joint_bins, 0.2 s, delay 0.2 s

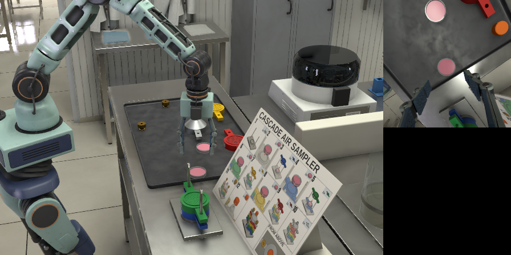R joints 25 36 -27 97 20 52 71, 394 -361 108, -1 1 -100, 76 -65 -1, 78. Torso joints 413. Base. Camera -413 -1474 910, 51 72 -47, 81 -58 -1

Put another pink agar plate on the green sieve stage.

128 133 130 129 131 121 127 145 128 128 128 128
